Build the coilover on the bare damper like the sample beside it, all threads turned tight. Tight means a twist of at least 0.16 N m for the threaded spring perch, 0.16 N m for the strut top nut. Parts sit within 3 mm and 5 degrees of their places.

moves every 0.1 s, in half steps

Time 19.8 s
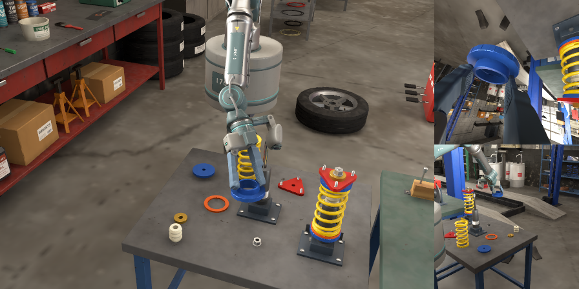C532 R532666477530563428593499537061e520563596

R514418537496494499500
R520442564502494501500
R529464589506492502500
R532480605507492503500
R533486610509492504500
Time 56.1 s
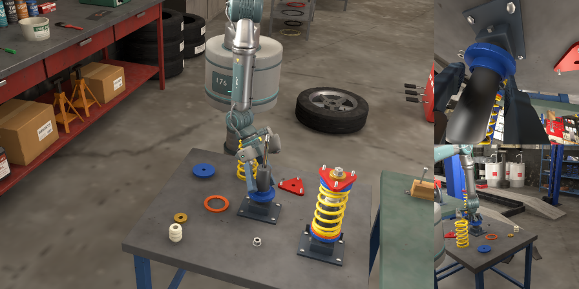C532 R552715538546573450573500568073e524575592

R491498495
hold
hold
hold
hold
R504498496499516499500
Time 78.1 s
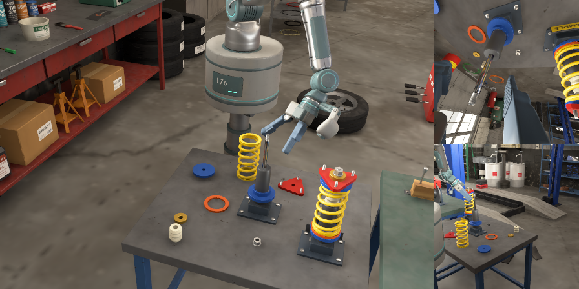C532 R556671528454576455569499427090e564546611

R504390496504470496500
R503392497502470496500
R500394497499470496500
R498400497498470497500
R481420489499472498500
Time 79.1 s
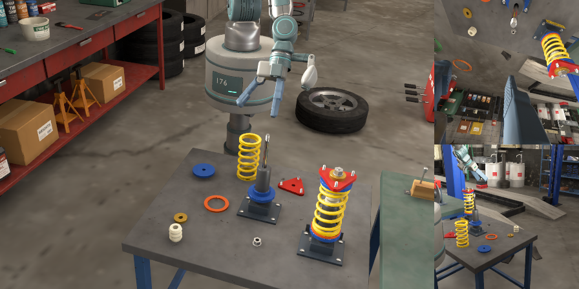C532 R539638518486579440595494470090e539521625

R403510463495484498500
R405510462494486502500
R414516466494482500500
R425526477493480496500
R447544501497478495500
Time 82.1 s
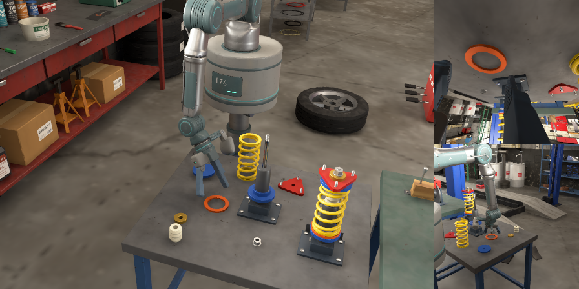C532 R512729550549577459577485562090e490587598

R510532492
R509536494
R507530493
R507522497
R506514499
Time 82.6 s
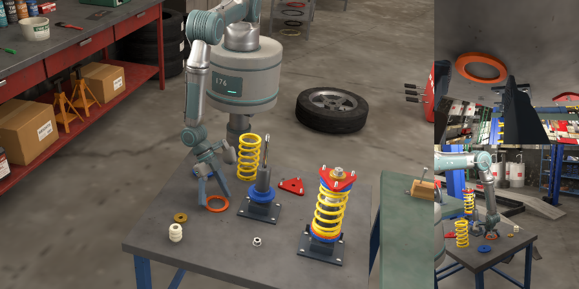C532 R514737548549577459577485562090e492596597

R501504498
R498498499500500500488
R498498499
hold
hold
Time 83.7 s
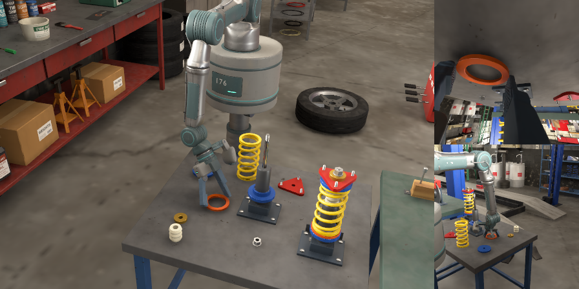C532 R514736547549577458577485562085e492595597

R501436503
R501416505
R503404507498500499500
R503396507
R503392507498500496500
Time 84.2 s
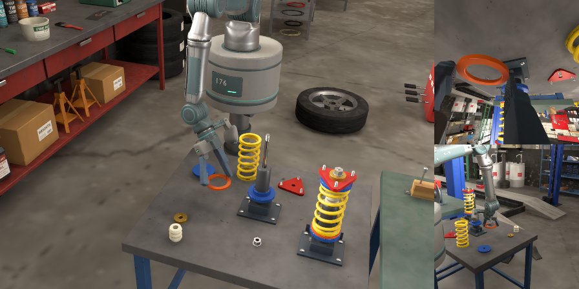C532 R515711548548576457578486561085e493573600

R503392507498502496500
R503392507
R503392506498500499500
R505392507497500498500
R503392506498502496500
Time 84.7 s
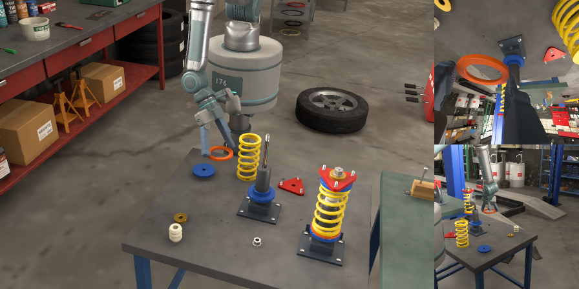C532 R516682550549574454579486560085e496548609

R504392505
R507396504498500499500
R515404502497502498500
R535424495498504499500
R558444486502504501500
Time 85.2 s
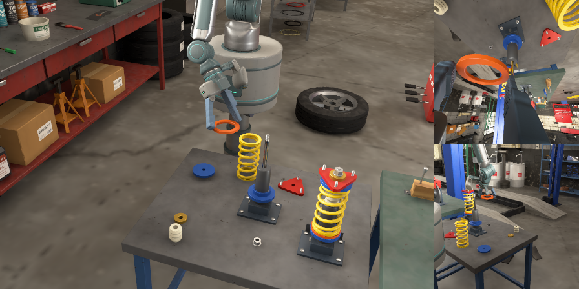C532 R521658549548573452580486558085e504528622

R579464477504504502500
R591476469504504502500
R598482468502506501500
R596484470502506501500
R583498476502506501500
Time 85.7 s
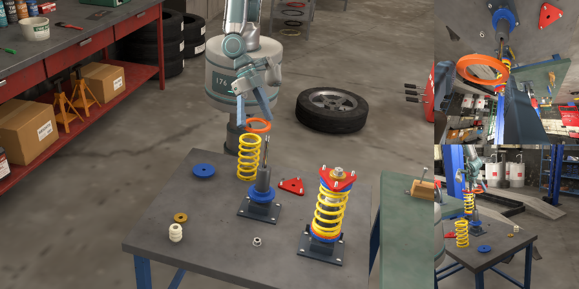C532 R546653540544576452583485553085e521524623

R564518482502504501500
R538548489
R515570496500502500500
R504584502
R500588504
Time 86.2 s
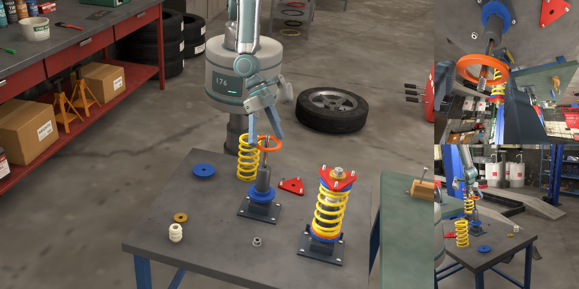C532 R554670538543577452584485551085e527534613

R498586504
R498578504
R498558504
R500536504
R499514506
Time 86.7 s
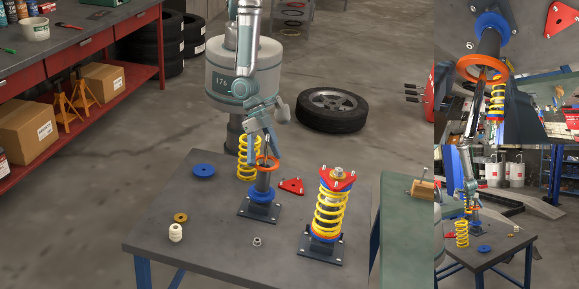C532 R554687538543577452584485551085e527548603

R498502504
hold
hold
R498500504
R498508504
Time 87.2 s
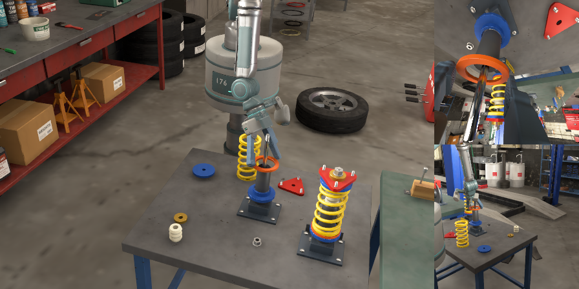C532 R554688538543577452585485551085e527549602

R498524504
R497540503
R497558503
R498568504
R500566504
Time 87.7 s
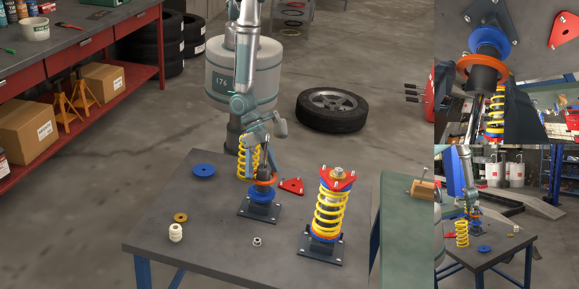C532 R553703538543577452584485552085e526560597

R498556504
R498536504
R499518502
R501506503
R500500504
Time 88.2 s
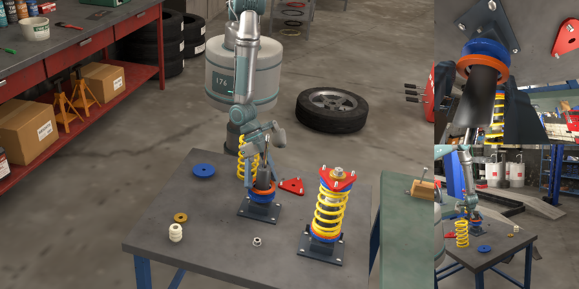C532 R553711538543577452585485551085e526569594

hold
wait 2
R499500502
R499502502
R499504502
R499506502
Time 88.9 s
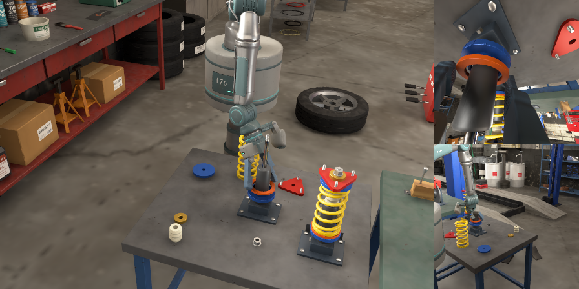C532 R553712538543577452585485551085e526570593

R499508502
R499508502
R498508504
R498508504
R498506504
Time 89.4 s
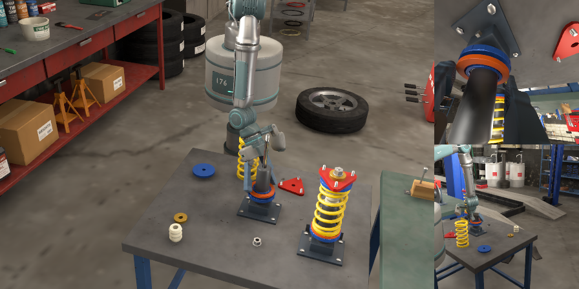C532 R553715538543577452584485551085e526573593

R501506503
R501504503
R499502502
hold
hold
R499498502500500500510
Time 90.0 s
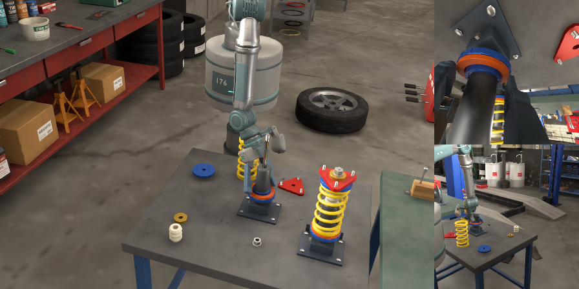C532 R553716538542577452585486551085e526574592

hold
hold
hold
hold
R501496503
R500492504
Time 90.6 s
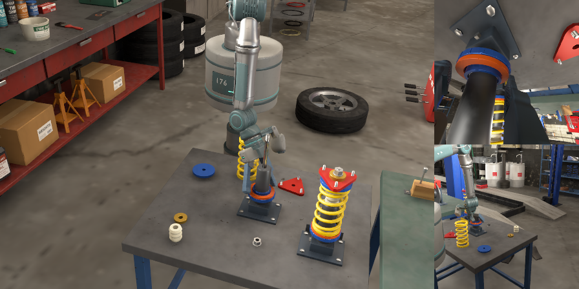C532 R553716538542577452585486551090e526574592

R499480508
R493464515
R481448527
R468438536502500501468
R451432544504502500500
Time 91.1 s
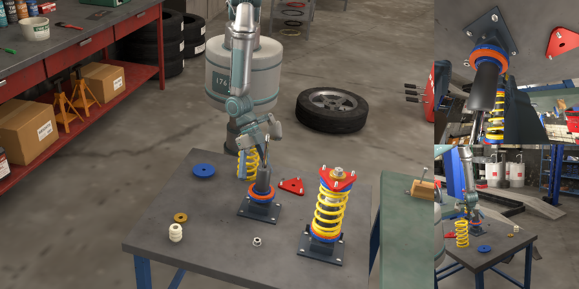C532 R548704544542577452585486551090e523564596

R441432548506504501500
R432434551509506504500
R428434552510506507500
R425436549508508506500
R424442543509508506500
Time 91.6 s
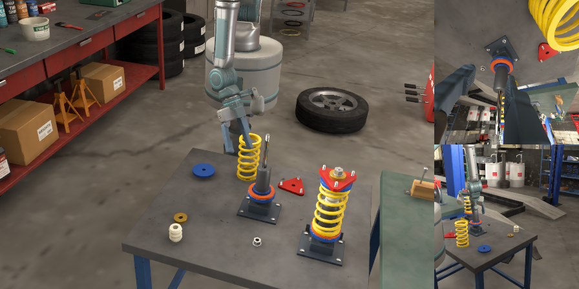C532 R529687557536582456589486544058e512543607

R426458514507508505500
R428478482505510504500
R429500449503512503500
R430512426499512504500
R432516418497512503500
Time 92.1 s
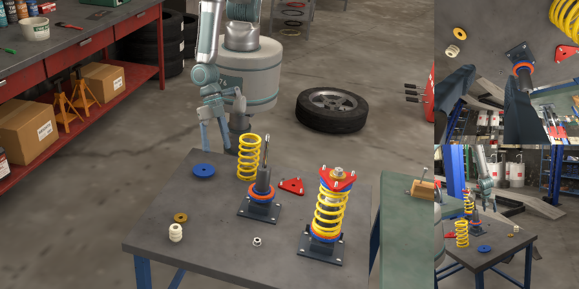C532 R509685546529584455593487535058e503542611

R433518418499512504500
R432518417497514503500
R431518416495514505500
R429516416495514505500
R432518416495514505500
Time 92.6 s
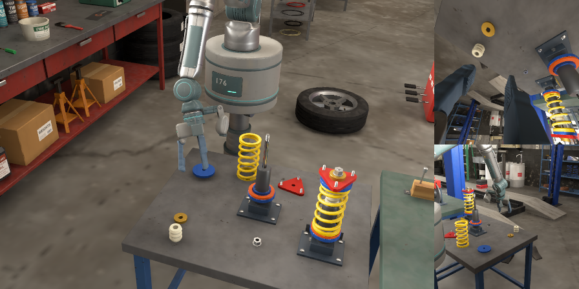C532 R490691523520584450597491524058e497555605

R440530421495512505500
R449546430497510506500
R465566442499508506500
R477582450499506508500
R486590458499504510500
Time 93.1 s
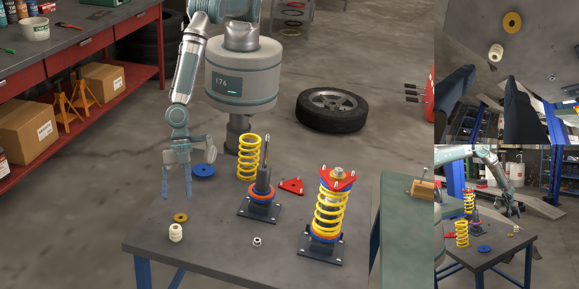C532 R479708506512585448598496517058e494578598

R489586462499502508500
R492566473499502506500
R496542485497502504500
R501516494
hold
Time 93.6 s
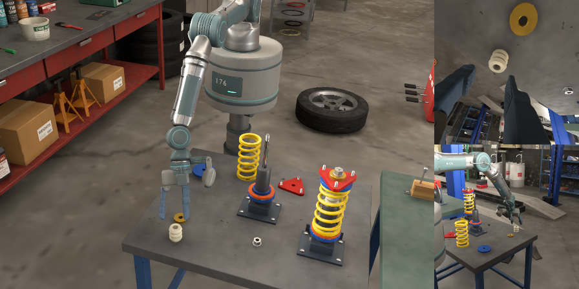C532 R477721500508585448599500516058e495597595

hold
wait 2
R499498504
R499502504
R502508502
R502516500
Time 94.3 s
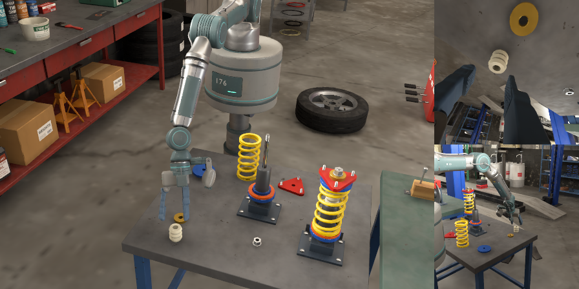C532 R478722499508585448599500516058e495598595

R502526498
R501534496
R501538496500502500500
R503534496
R503530496
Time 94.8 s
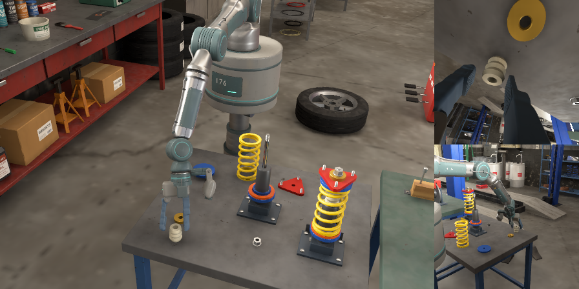C532 R478732498508585448599500515058e496610596

R500522498
R500514500
R498506502
R495500503
R493498503500500500475
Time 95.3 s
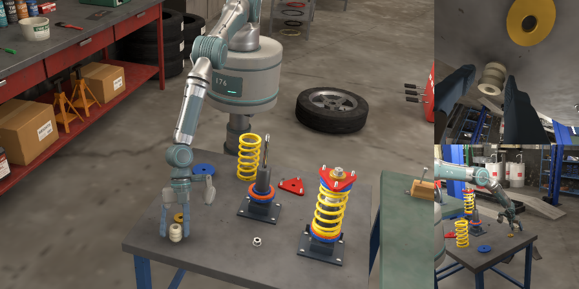C532 R477736496508585448599500515058e496617597

R495496503
hold
hold
hold
hold
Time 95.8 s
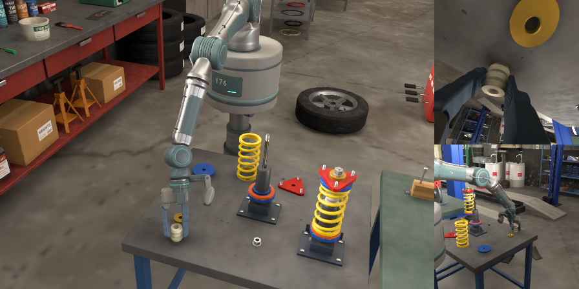C532 R477736496508585448599500515039e496617597

R499496504500500502492
hold
hold
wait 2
R501494506
hold
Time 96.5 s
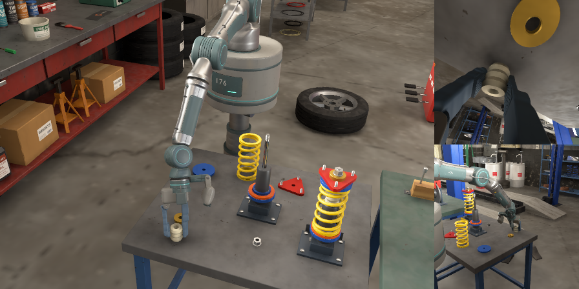C532 R477736496507585448599501515038e496617597

R501496506
hold
hold
hold
R501488504
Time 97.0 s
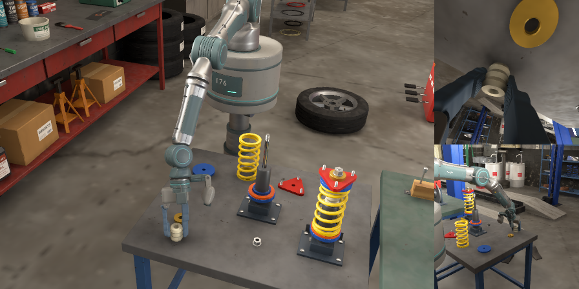C532 R477736497507585448599501515038e496617597

R503476505
R509456507
R517440511500498500500
R530424517502494500500
R543414523504494501500
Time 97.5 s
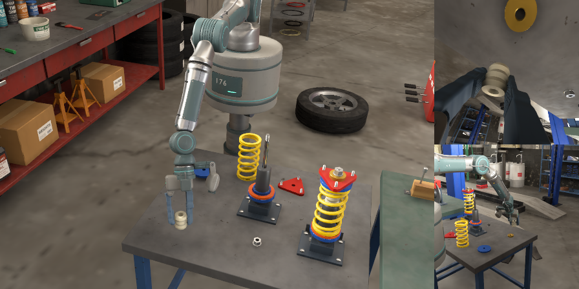C532 R481722498508585448599501517038e497601595

R550408527504494501500
R554406528502492498500
R554406527502492498500
R554406525500492498500
R554406526500492500500
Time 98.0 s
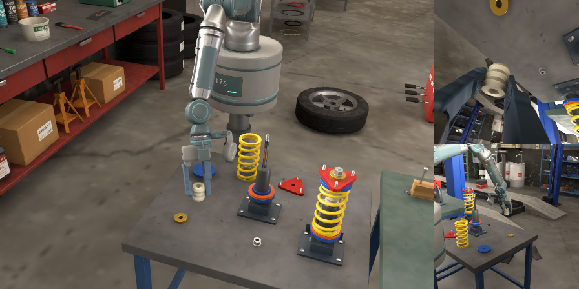C532 R496697504511586450597501523038e504572596

R554406525500492500500
R554406524500492498500
R554408525499494498500
R553408525496492499500
R553408525496492499500
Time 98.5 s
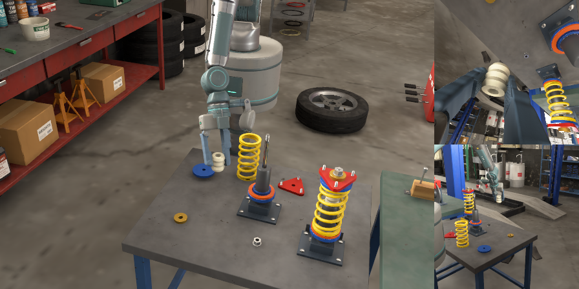C532 R510672510514585449596501529038e512548604

R554412527499492498500
R559420532499488497500
R566436541500484500500
R575450552500480500500
R579464560503476499500
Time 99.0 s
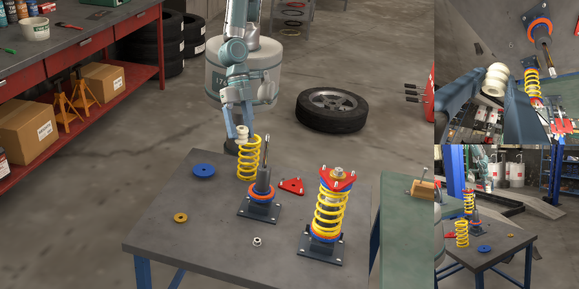C532 R528655520522584451591501542038e521531615

R583472564503472499500
R582478564503472499500
R574482561501474498500
R557494548501480498500
R539506532501486498500
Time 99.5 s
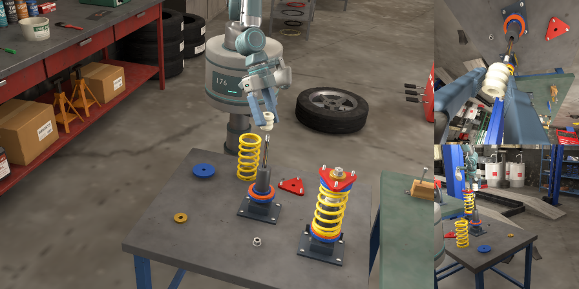C532 R548651535532585458579501561038e528523623

R520514517
R505514507
hold
hold
hold
